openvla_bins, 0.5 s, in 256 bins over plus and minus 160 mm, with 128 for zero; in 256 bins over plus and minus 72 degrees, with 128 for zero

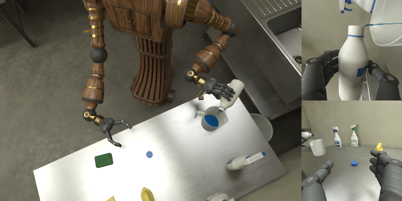R -147 190 1189, 86 47 -22, -51 81 -28, 94, tips 0 -57 145, 23 55 147, 0 55 147, -23 55 147. L 409 -14 1155, 81 53 -25, 8 32 95, 63, tips 0 44 145, 23 -36 146, 0 -36 146, -23 -36 146. Camera 2191, -5 -35 -94

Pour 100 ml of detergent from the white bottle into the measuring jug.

128 128 128 128 128 128 190 128 128 128 128 128 128 128 128 128 128 128 128 128 128 127 129 128 128 96 128 128 128 128 128 128 128 128 128 128 128 128
